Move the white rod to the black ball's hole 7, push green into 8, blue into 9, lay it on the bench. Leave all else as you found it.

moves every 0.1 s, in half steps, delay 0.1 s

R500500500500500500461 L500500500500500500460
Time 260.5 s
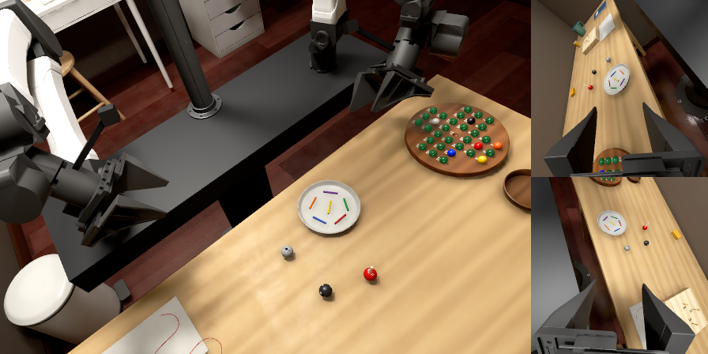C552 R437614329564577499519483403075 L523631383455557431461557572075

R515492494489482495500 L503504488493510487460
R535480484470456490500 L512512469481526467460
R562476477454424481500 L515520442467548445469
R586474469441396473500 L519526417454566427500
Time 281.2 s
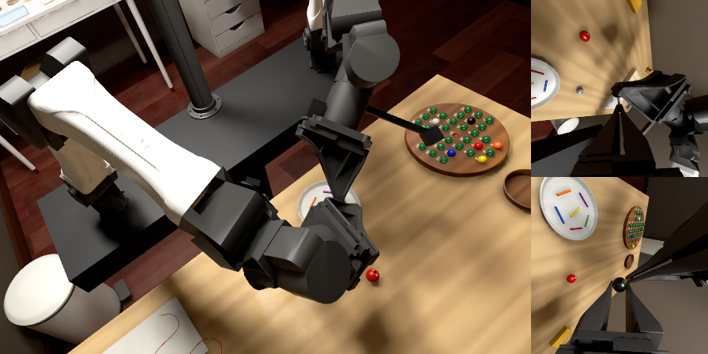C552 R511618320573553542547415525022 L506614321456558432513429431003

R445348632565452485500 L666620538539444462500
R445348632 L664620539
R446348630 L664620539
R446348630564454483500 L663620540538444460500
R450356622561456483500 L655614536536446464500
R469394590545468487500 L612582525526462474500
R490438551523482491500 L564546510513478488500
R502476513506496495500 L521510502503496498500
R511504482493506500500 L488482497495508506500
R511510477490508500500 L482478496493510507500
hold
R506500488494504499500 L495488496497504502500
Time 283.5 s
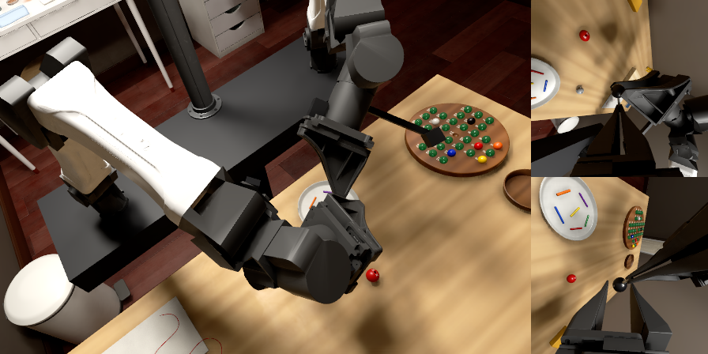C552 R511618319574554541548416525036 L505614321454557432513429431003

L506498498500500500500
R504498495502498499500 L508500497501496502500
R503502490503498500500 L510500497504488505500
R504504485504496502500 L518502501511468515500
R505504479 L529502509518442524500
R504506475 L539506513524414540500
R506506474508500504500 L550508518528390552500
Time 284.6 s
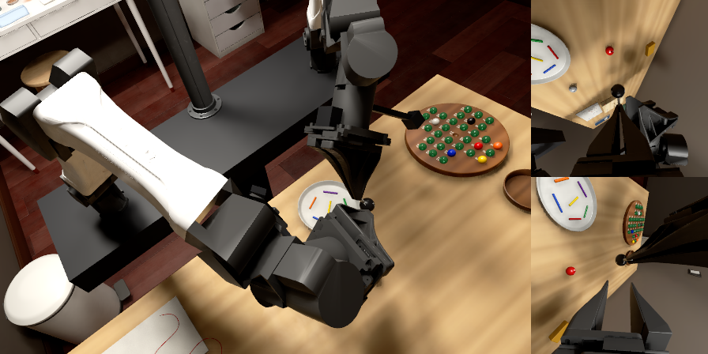C552 R514617314574553541548416523036 L513618324478562424567453442003

R558550532554524527500 L562538517501364569500
R560558538560524531500 L561538515492366570500
R559558541559526534500 L559534514483368569500
R554552537559528534500 L562530514474368570500
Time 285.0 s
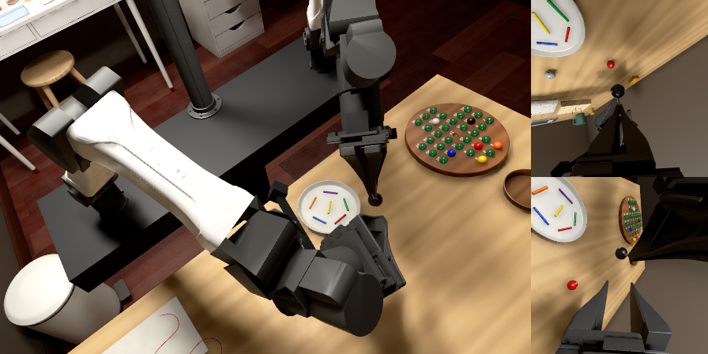C552 R520624317571554545560420501036 L520621326505562422597480491003

R552546534556528533500 L564520513465370567500
R549540534553528533500 L563512511457372563500
R542542534551526532500 L557514513457382556500
R533542535547522530500 L549518516458398548500
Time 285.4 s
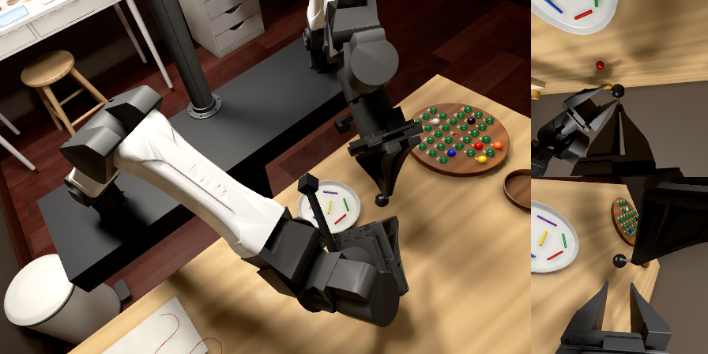C552 R525633322567555550572435474036 L527625329531560426589510545003

R522536531534514523500 L539526519472426533500
R510530525523506515500 L529532519489454518500
R505524516 L519526513496476508500
hold
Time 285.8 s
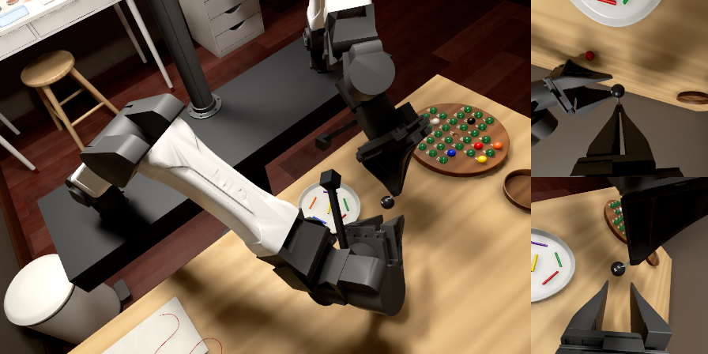C552 R529638327564555553576450459036 L531629332547559434562531572003

hold
R501514509
R501508509504498499500
R507488510499502496500
R509466513494504492500
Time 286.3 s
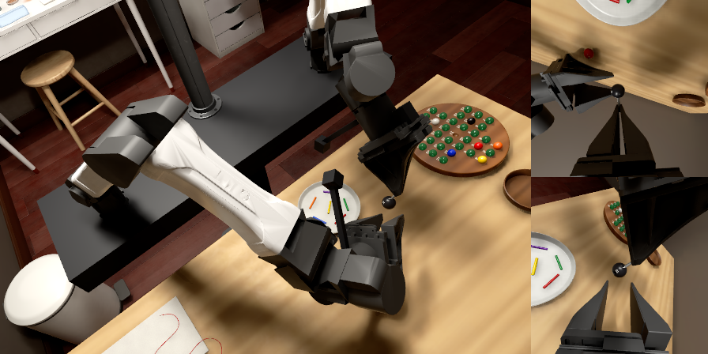C552 R529638327564555554577452457036 L532629332548558434559533573003

R510458525494506492500
R509452533
R512450531494504492500
R512456523494502492500
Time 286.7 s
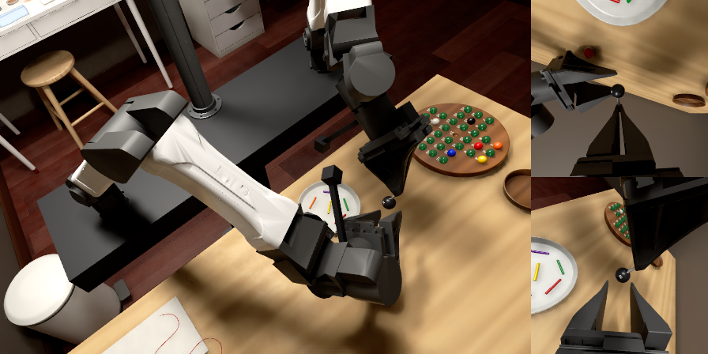C552 R528638330564555553577453456036 L532629332548558434559533573003

hold
R502480503
hold
hold
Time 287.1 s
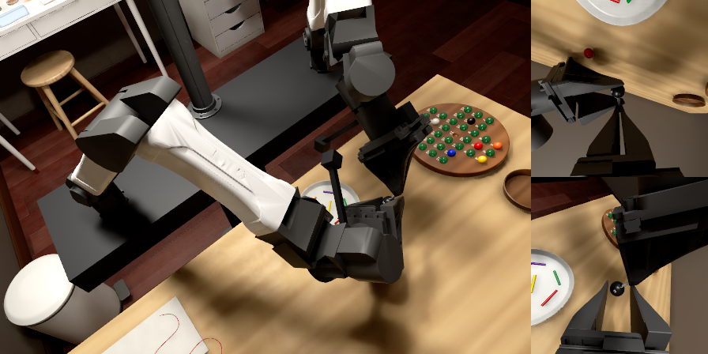C552 R530634333565554553576451457036 L532629332548558434559533573003

R504492495492502496500 L511508505500492500500
R505500489488502497500 L512500503499490498500
hold
R506498491489500495464 L511500502499492498500
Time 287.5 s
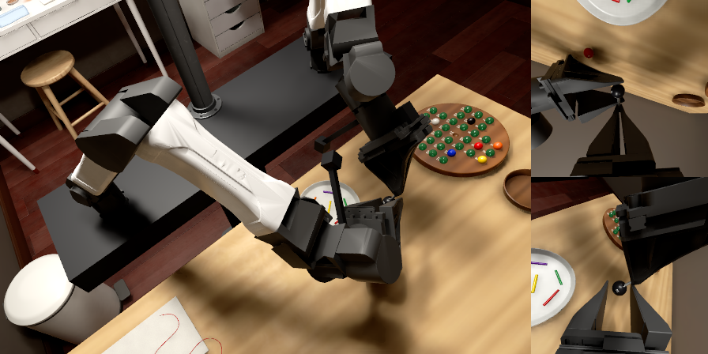C552 R529635333565555552576451457036 L532629332549558435558534574003

hold
hold
hold
L510500500499494498510
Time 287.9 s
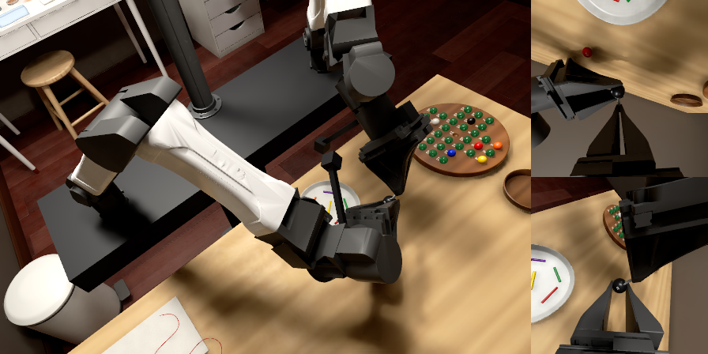C552 R530636332566555551575449458022 L532629332549558435558534574003

hold
hold
hold
R503490498 L506500501
R504482502498502497500 L499498506499500498500
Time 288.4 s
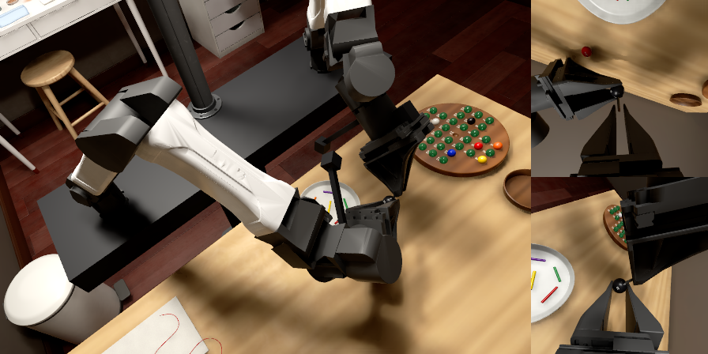C552 R530636333566555551575449459022 L532629333550558436557533575013

R501472504501500494500 L491496511500502500500
R497472502493496490500 L486498518502504499500
R492476496481488481500 L486498525
R481484491460476465500 L483496527502502499500
R473490487436460450500 L484494526
R464500481417448437500 L486494525502502499500
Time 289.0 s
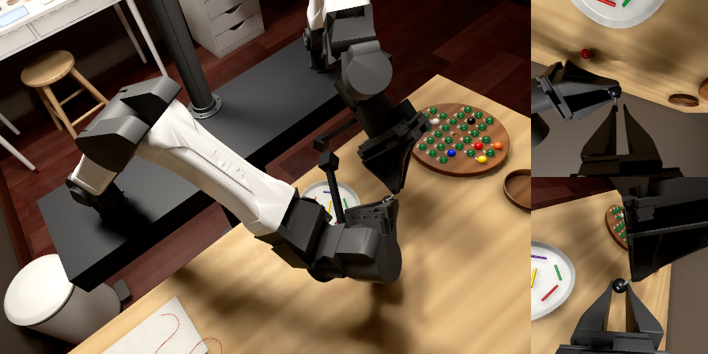C552 R529636332566555551575445463022 L531629334549558435558533574013

R461504474400440427500 L486496525502502499500
R460506469390436424500 L481496519502510496500
R459506468388434423500 L474496512501520494500
R460504469387434426500 L466504507503530490500
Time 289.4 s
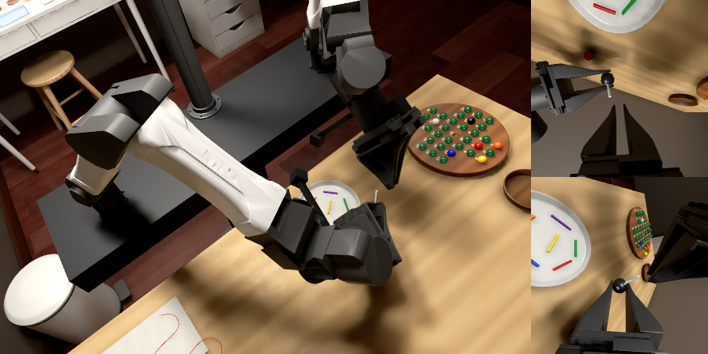C552 R523639331568555548562422503022 L529629336548558434560533573013

R460504469387434429500 L461514508505538486500
R461502474388432431500 L457532509511546485500
R462498478386430432500 L458548513514548482500
R462494478386430435500 L461552514514550482500
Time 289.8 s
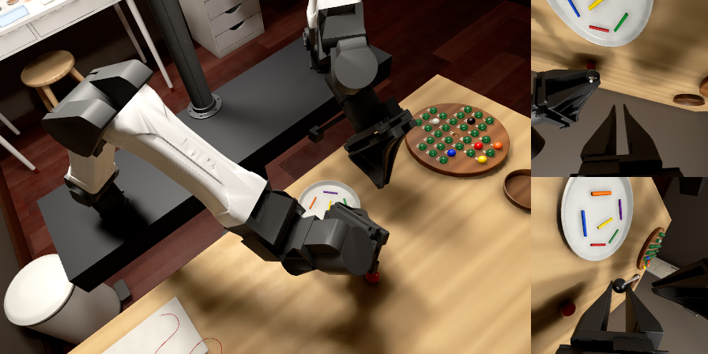C552 R516641330571556544529421554022 L525632338542559431570527566013

R458490476386430435500 L461552514514550482500
R458486476385430437500 L459552515514550482500
R456484477387430439500 L458548513513550481500
R456480477385430440500 L457546512510548480500
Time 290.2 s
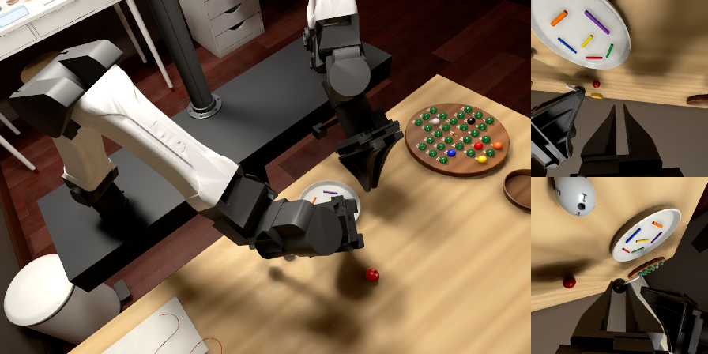C552 R507642329572556540489452587022 L521638341533561428583517553013

R454476477386430442500 L458546511509548481503
R450472479386430445500 L462546513509548481500
R450470479387432446500 L465546513509548481500
R448472479396440452500 L466544515508544484500
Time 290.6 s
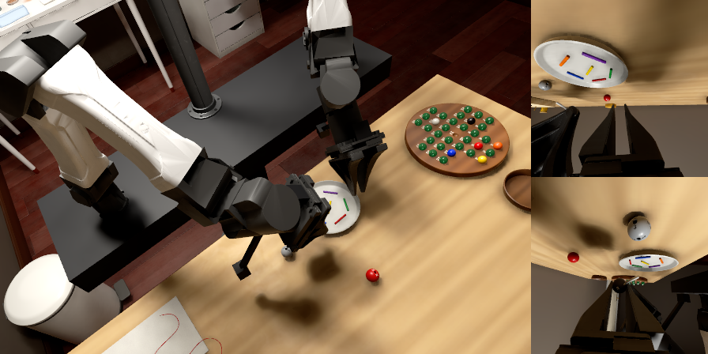C552 R497641327574557536452507587022 L516645343522563426594506533016

R449476478409448460500 L466542515509540486500
R457482482 L471538518507530490500
R468488486460480482500 L479534518508520494500
R483490490477492489500
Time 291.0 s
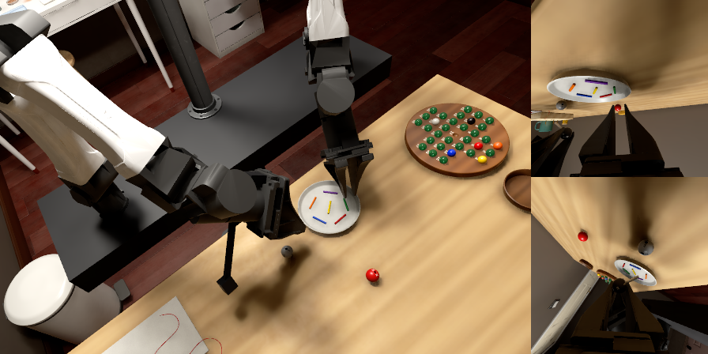C552 R488640327575558532439542567022 L513649345515565426598500520016

L490518510
hold
hold
L490514500500504500500
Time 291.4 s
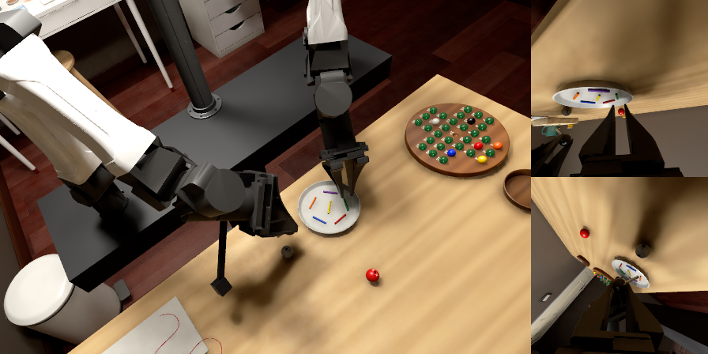C552 R486640326575558531437548561022 L512651346514566426599498516016

R501490492 L489518495497504502500
L489528495497502502500
L489534498
L489538505501502502500
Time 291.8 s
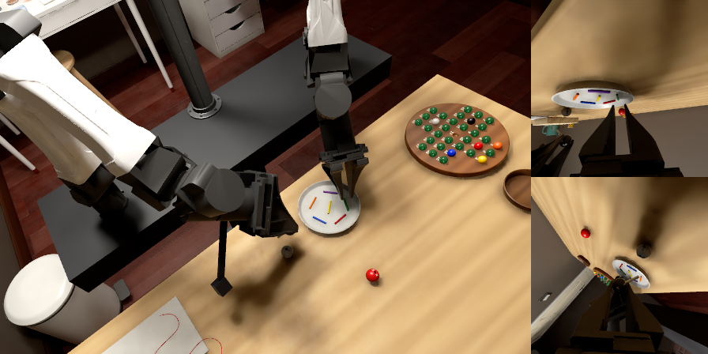C552 R486640326575558531437548561022 L512652346513566426599498516016

L490532510504502502500
L494518505
L495508504501500502500
L495508504
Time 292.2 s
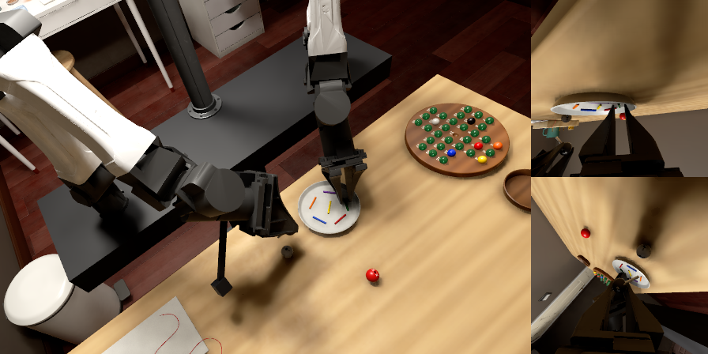C552 R486640326575558531437548561022 L511655346513566426599498516016

hold
hold
L495508504501500502484
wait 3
R505490494498500494500 L494500505504500505500
R515492494507498493500 L490484507505500511500
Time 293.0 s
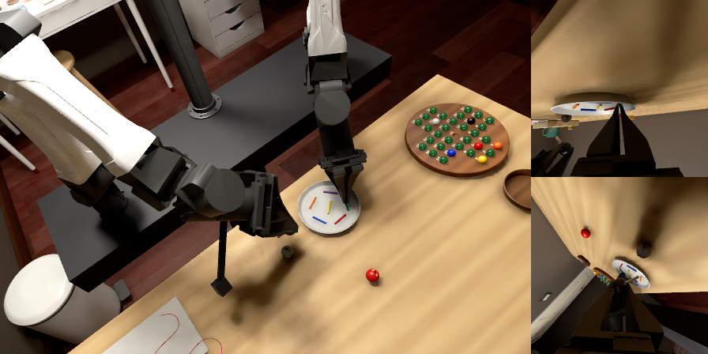C552 R486640326575558531437548561022 L511655346513566426599498516003

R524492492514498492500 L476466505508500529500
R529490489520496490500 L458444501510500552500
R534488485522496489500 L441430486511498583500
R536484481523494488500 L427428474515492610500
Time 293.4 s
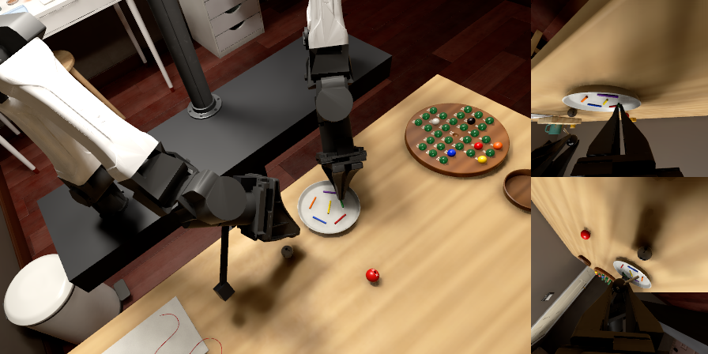C552 R487641325575556534437545563022 L509652346506569428598509516003

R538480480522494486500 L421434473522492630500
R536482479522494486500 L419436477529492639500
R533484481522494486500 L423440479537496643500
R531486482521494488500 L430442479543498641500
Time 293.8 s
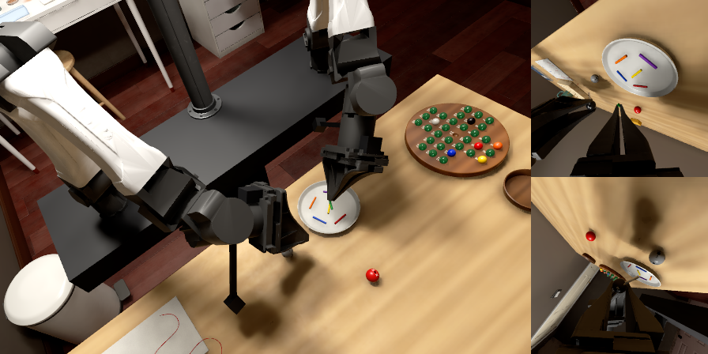C552 R491640322577550539439542567022 L503641338474565429580556522003

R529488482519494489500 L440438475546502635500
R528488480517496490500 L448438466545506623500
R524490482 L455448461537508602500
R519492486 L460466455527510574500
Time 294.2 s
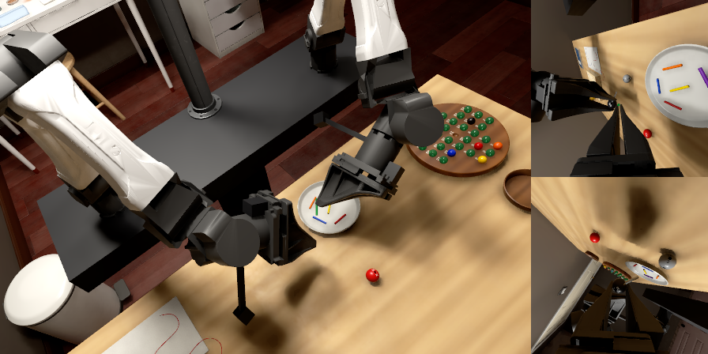C552 R494640319578545544439538570022 L497635332441552438538586535003

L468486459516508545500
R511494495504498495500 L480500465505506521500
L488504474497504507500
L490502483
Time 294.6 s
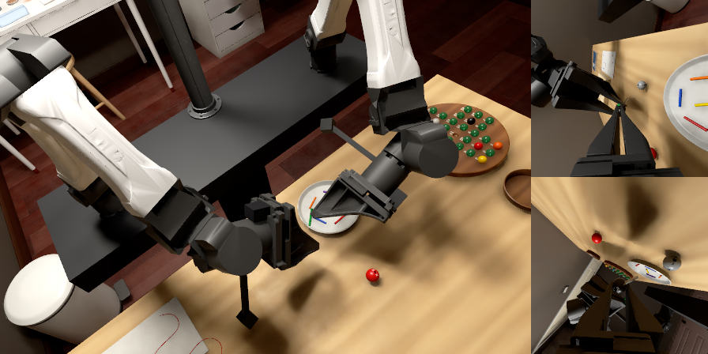C552 R494639318578543545439537570022 L494634326429543444520588542003

hold
L493502490
hold
L496496488494498499500
L500486483491490494500
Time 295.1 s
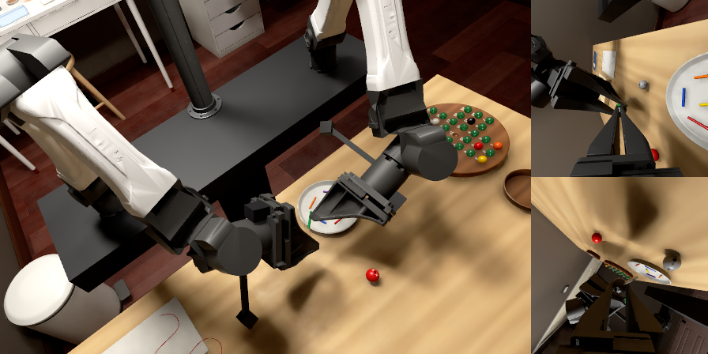C552 R494639318578543545439537570022 L493634325429542444521589541003

L502482479489482491500
L504484478486474488500
L503482480486472488500
L502480479486472488500
